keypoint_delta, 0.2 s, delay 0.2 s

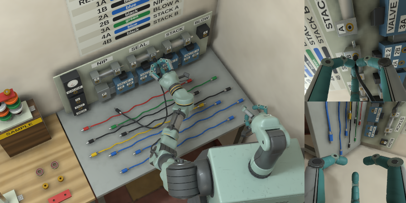R 411 1619 914, -34 42 84, 17 -85 50, 41, tips 0 -29 132, 25 15 133, -24 14 132. L 11 1545 1117, -50 -1 87, 29 94 18, 5, tips 0 11 133, 8 -5 132, -9 -6 134. Base. Camera 1761, -1 86 51, 100 1 0

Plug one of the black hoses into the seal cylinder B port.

R500500501500497502498505498t500499500i500500500m500499500 L499501501502504500499496498t500483486i479513480m522513478 B500500500
